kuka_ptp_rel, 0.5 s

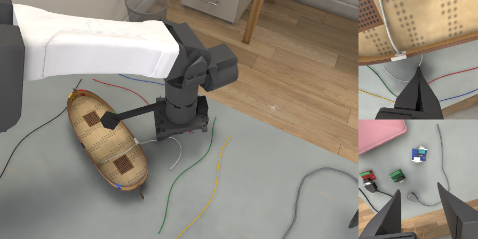R joints -1 28 69 86 88 3, 400 -295 128, -4 4 -100, 7 100 4, 75. L joints 31 41 73 65 90 -17, 414 101 16, 2 -1 -100, 75 66 1, 0. Camera 163 -84 555, 49 27 -83, 54 -84 4

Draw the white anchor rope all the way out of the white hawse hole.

L: PTP_REL {A1 3.05, A2 -2.71, A3 -5.45, A4 -3.10, A5 -0.70, A6 3.01}
